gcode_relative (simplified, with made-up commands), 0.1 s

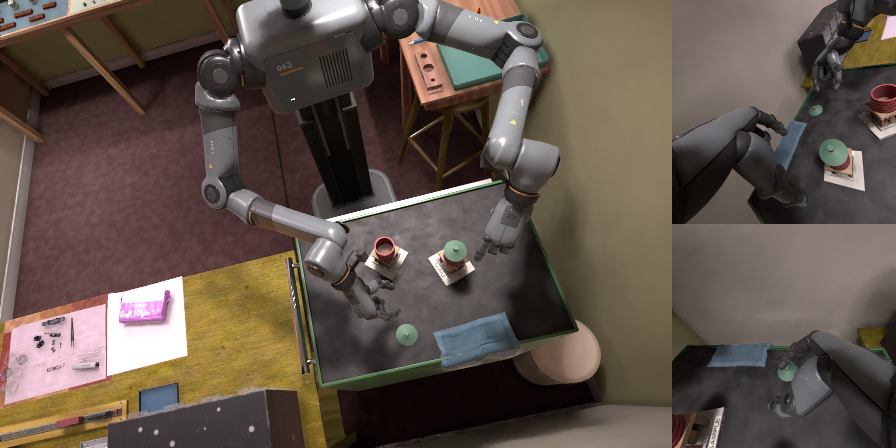R 649 8 127, -2 68 -73, 96 -19 -20, 27, tips 17 16 124, 26 75 125, 6 44 75, -13 40 67. L 604 261 234, -4 -4 -100, -79 62 1, 57, tips 17 4 124, 28 -96 125, 6 -44 75, -13 -41 66. Base. Camera 872 -16 1167, -41 -5 -91, 25 95 -17

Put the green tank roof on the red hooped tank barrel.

T1 G91 G1 X18.8 Y-1.4 Z-10.6 A0.6 B0.5 C-0.8 S22.8
T1 M100 (thumb) 0.0 -4.7 0.1
T1 M100 (index) 1.0 4.7 1.0
T1 M100 (middle) 0.0 0.7 1.6
T2 G91 G1 X0.0 Y0.0 Z0.0 A0.0 B0.0 C0.0 S57.0
